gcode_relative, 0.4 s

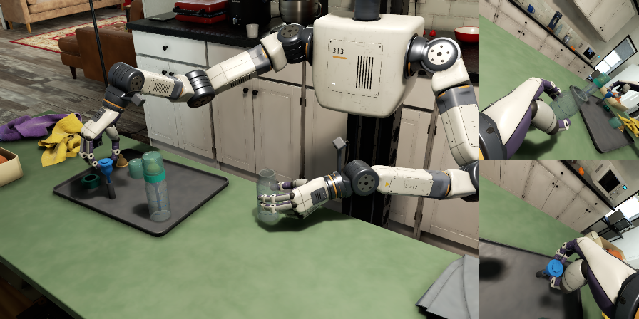R 703 -455 122, 0 0 -100, 94 -34 0, 34, tips 15 21 124, 24 70 125, 6 69 125, -10 40 61, -21 40 55. L 569 -31 69, 8 -96 -26, -100 -8 0, 48, tips 15 -16 124, 23 -79 126, 6 -79 125, -10 -40 63, -21 -40 57. Base. Camera 1406 463 686, -73 -50 -47, -55 84 -5

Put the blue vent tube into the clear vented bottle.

T1 G91 G1 X-0.8 Y0.2 Z45.9 A0.0 B0.0 C0.0 S18.8
T1 M100 (thumb) 0.2 1.1 0.0
T1 M100 (ring) 0.2 1.1 -2.8
T1 M100 (little) -0.6 0.0 -2.9
T2 G91 G1 X0.0 Y0.0 Z0.0 A0.0 B0.0 C0.0 S33.2
T2 M100 (index) 0.0 2.0 -0.3
T2 M100 (middle) 0.0 2.1 -0.2
T2 M100 (ring) 0.1 0.0 -2.7
T2 M100 (little) -0.5 0.2 -1.6
